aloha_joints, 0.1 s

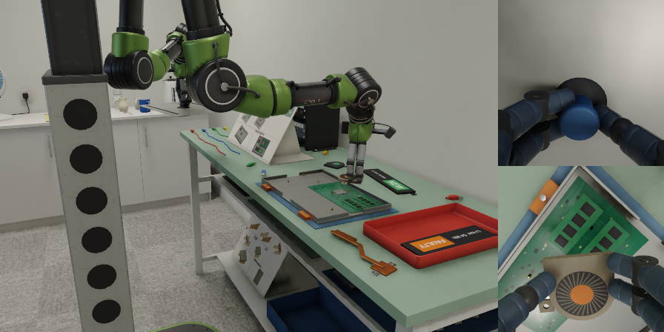R joints 2 2 90 31 -66 127, 526 -179 93, 0 1 -100, -71 -71 0, 39, tips 0 -28 145, 12 28 147, -12 28 147. L joints 48 -21 131 -28 -82 -136, 235 467 213, 0 0 -100, -8 100 0, 12, tips 0 16 144, 12 -14 146, -12 -12 145. Torso joints 773. Base. Camera -120 -993 423, 37 88 -30, 92 -39 -1
[0.833, -0.358, 2.292, -0.494, -1.434, -2.378, 0.09, 0.000, 0.016, 0.144, 0.012, -0.014, 0.146, -0.012, -0.012, 0.145, 0.027, 0.039, 1.568, 0.548, -1.145, 2.219, 0.31, 0.000, -0.028, 0.145, 0.012, 0.028, 0.147, -0.012, 0.028, 0.147, 0.773, 0.000, 0.000, 0.000]

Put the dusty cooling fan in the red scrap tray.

[0.832, -0.357, 2.293, -0.495, -1.436, -2.378, 0.00, 0.000, 0.002, 0.139, 0.012, 0.000, 0.140, -0.012, 0.000, 0.140, 0.175, 0.004, 1.606, 0.473, -1.080, 2.356, 0.19, 0.000, 0.000, 0.134, 0.012, 0.005, 0.139, -0.012, 0.005, 0.139, 0.773, 0.000, 0.000, 0.000]
